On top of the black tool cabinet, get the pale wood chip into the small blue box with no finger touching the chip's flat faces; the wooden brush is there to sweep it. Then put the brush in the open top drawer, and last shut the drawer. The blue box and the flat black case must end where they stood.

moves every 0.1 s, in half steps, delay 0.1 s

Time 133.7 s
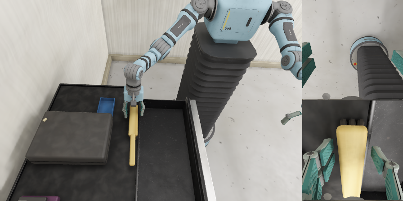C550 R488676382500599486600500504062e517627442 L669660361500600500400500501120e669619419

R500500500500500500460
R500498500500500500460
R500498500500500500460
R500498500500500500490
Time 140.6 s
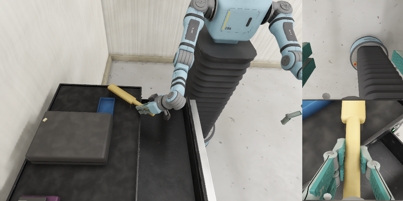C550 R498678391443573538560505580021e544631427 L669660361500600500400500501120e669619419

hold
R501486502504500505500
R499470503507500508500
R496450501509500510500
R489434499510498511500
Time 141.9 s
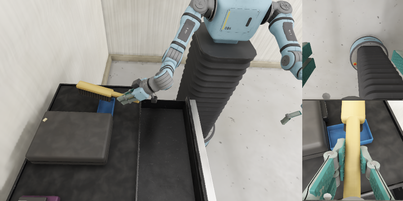C550 R475658389429569516522499598021e532635435 L668660361500600500400500501120e669619419

R440482503501466497500
R441484505501466497500
R441484505501466497500
R441484505501466497500
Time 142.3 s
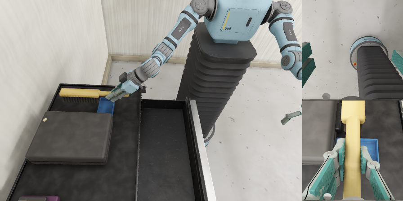C550 R462654390430571498495498600021e520635444 L669660361500600500400500501120e669619419

R440484503501468497500
R442484504501468497500
R442484504501466496500
R441486505501466496500
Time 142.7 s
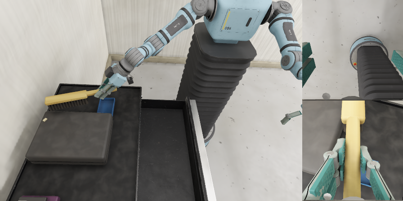C550 R449651390435574481469497595021e509630452 L669660361500600500400500501120e669619419

R441486505501468497500
R444486503499468498500
R456488502499476498500
R469492502500484500500
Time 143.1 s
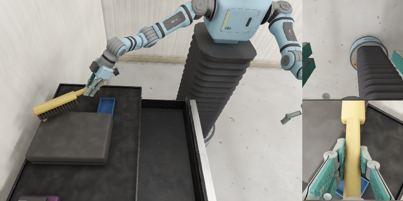C550 R436649391446577466445498584021e502621457 L668660361500600500400500501120e669619419

R485496501
R496498501499498503500
hold
hold
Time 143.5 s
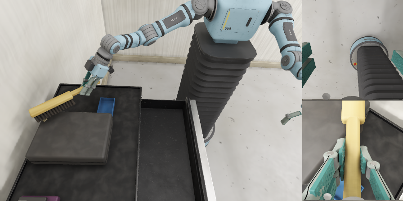C550 R434648391447577463441498581021e501618457 L669660361500600500400500501120e669619419

R498510507499498503500
R497522509500496506500
R495534510500496506500
R498538507499496504500
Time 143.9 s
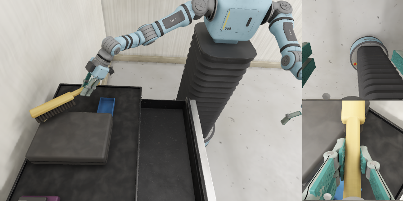C550 R433652392446575462439496579021e500620460 L669660361500600500400500501120e669619419

R499530504
R501518502
hold
R504502501
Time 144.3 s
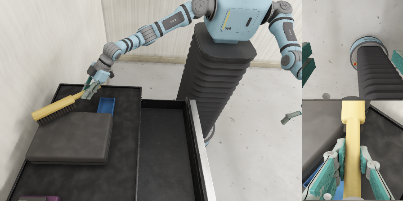C550 R433657392445574461438496579021e500623463 L669660361500600500400500501120e669619419

R513502496501504497500
R527500491501508497500
R540500487501508497500
R546498485501508497500
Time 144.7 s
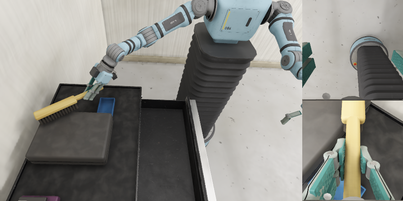C550 R436657391443574464442496581021e501624462 L668660361500600500400500501120e669619419

R549498484501510497500
R547498483501512497500
R548500480500512500500
R548500480500510500500
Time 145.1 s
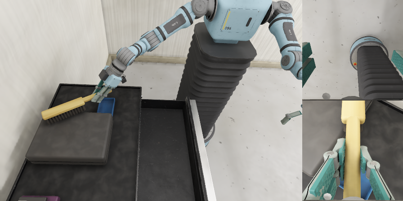C550 R446657388441574469450496586021e504628459 L669660361500600500400500501120e669619419

R546500481499510498500
R548500480501510497500
R549500482501512497500
R548500480501512497500
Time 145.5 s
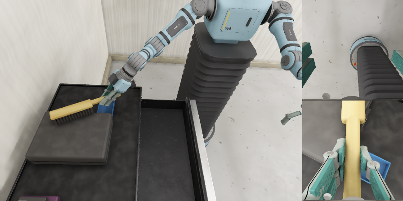C550 R456657384438574475457495590021e510632453 L669660361500600500400500501120e669619419

R546500481501512497500
R546502479499510498500
R546502479499510498500
R546500479501512497500
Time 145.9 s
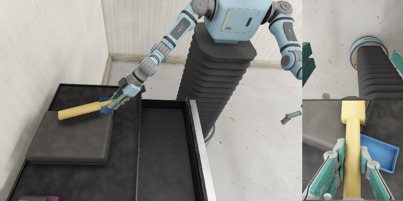C550 R466657379436574480466496594021e518635446 L669660361500600500400500501120e669619419

R546500479501512497500
R548500478501512497500
R546500479499512498500
R546500479499512498500
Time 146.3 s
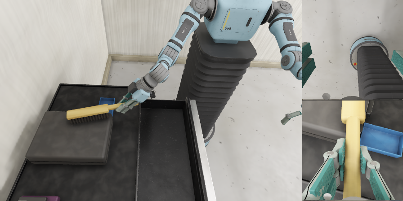C550 R476657375435575487476495597021e527635438 L669660361500600500400500501120e669619419

R544500480501512497500
R543500478501512497500
R545500477499512498500
R545500477499512498500
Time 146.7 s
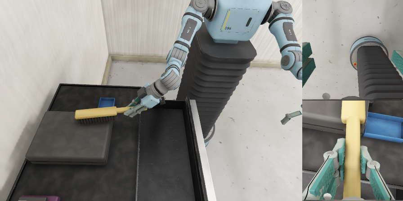C550 R486657370434575495486495599021e536631430 L669660361500600500400500501120e669619419

R546498479499514498500
R546498481499514496500
R547498489499516496500
R545500502501518496500
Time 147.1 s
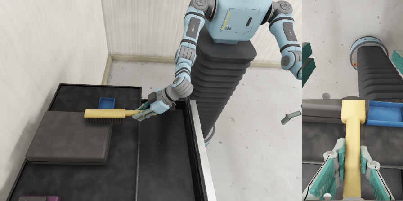C550 R495657366434575502497495600021e545624424 L669660361500600500400500501120e669619419

R529502524501526496500
R511504541501534496500
R498504540501532496500
R495502531501522497500
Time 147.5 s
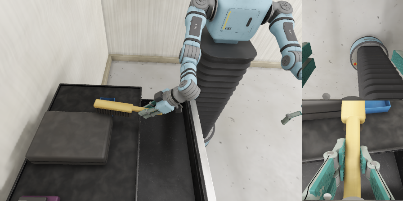C550 R501658371437576516518494598021e548620421 L669660361500600500400500501120e669619419

R502490518500512500500
R513478506
R526468496499492504500
R535468493500482506500
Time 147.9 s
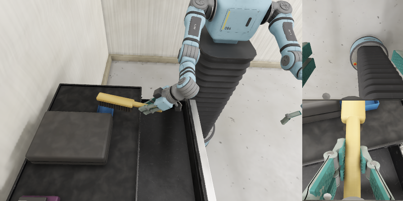C550 R502655374439577520524495597021e548620421 L668660361500600500400500501120e669619419

R541482495501476508500
R539498498499472511500
R537504498499470511500
R536506501499470511500
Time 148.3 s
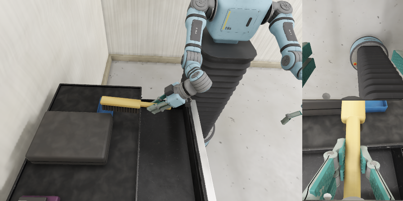C550 R510652373432573505505498600021e553630425 L669660361500600500400500501120e669619419

R536508501499470509500
R532512502498470507500
R523512501500476506500
R515512501499484504500
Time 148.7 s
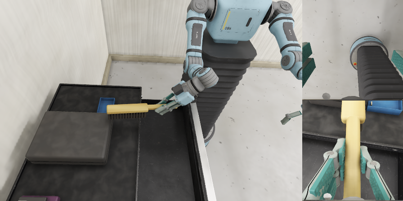C550 R518654373429569488482499598021e559642432 L669660361500600500400500501120e669619419

hold
R503502501501498502500
R500500500501500504500
hold
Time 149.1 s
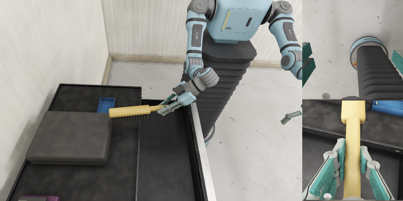C550 R519655373429568484477498597021e561645434 L669660361500600500400500501120e669619419

hold
hold
hold
R507504502499494503500
R516512503499484503500
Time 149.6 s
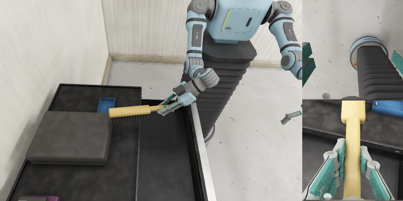C550 R519655372428568484477498597021e561645434 L669660361500600500400500501120e669619419

R527522504499474503500
R535530505499468503500
R540534506499464504500
R538534507499464504500
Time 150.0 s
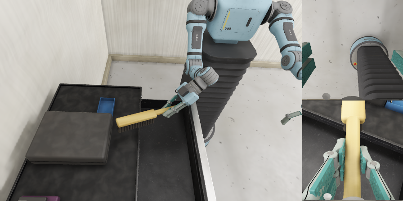C550 R526661373432566468456499590021e564652442 L669660361500600500400500501120e669619419

R538534507501464502500
R536536507501464502500
R534540508501464502500
R532546507500462500500
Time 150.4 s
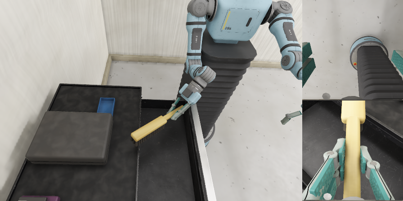C550 R534669374443565450433497574021e567661453 L669660361500600500400500501120e669619419

R523554507502464499500
R511564509504464499500
R492584509507466496500
R475596508509470495500
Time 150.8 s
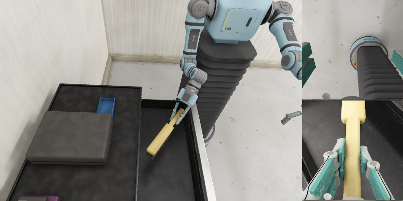C550 R538681376459567438415497552021e563666466 L669660361500600500400500501120e669619419

R465604509509474495500
R461604510508480493500
R468592510507488496500
R479574507506494498500
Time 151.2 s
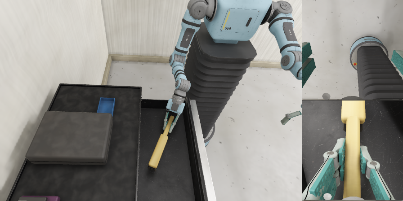C550 R531704377474572436407497536021e548667474 L668660361500600500400500501120e669619419

R490550503502498499500
R497530503
R499514503500500500500
hold
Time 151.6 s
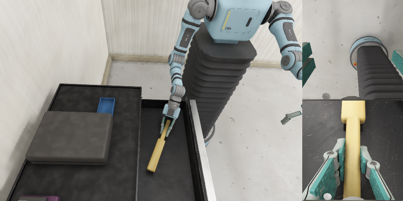C550 R529713378475573437406497534021e546666474 L669660361500600500400500501120e669619419

hold
hold
R500500500
R500500500500500500539
hold
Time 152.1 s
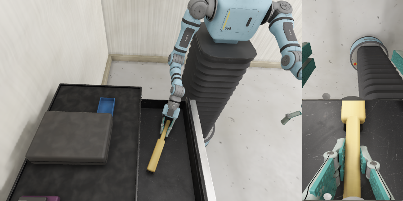C550 R529714378475573437406497533021e546666474 L669660361500600500400500501120e669619419

hold
hold
hold
hold
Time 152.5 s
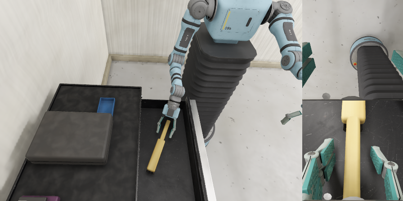C550 R529714378476573437406497533060e546666474 L669660361500600500400500501120e669619419

R501492502
R502480506
R499458509
R493432511500498500500
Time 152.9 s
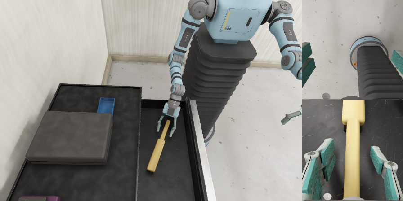C550 R529711379476573437406498533060e546666475 L669660361500600500400500501120e669619419

R479416513500496500500
R458412514500492500500
R441416513500490500500
R431420514500490500500
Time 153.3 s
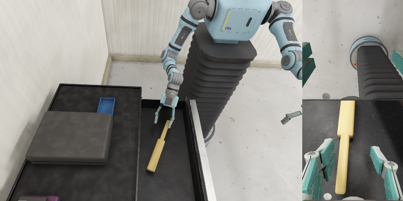C550 R523693382478573435404498529060e535663477 L669660361500600500400500501120e669619419

R427426513500490500500
R423430515500490500500
R416446514502490499509
R407464518502490499500
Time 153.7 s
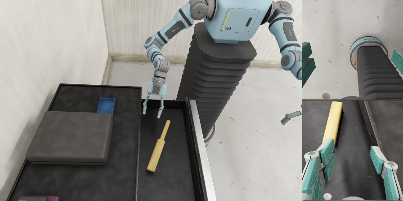C550 R508678385484573434402498522060e511647481 L669660361500600500400500501120e669619419

R401472517500490500517
R402474517500490500500
R409476517500490500514
R414478515500492500500
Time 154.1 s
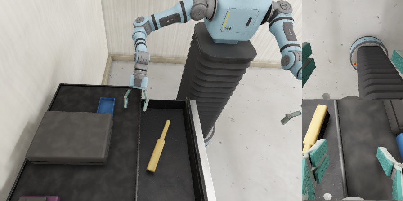C550 R487672388490574434401499514083e495623486 L669660361500600500400500501120e669619419

R418482514502494499511
R420482513502494499500
R423484516500494500505
R421490521500494500500
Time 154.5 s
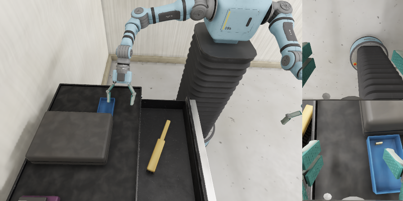C550 R469668391495574433400500507101e491612485 L669660361500600500400500501120e669619419

R424496525500494500500
R429504527500492500500
R452516526500494500500
R481524521
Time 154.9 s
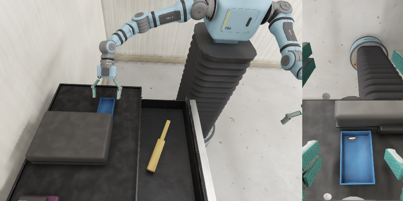C550 R453667397499574432400500501102e493616482 L668660361500600500400500501120e669619419

R498522513503500501500
hold
hold
hold
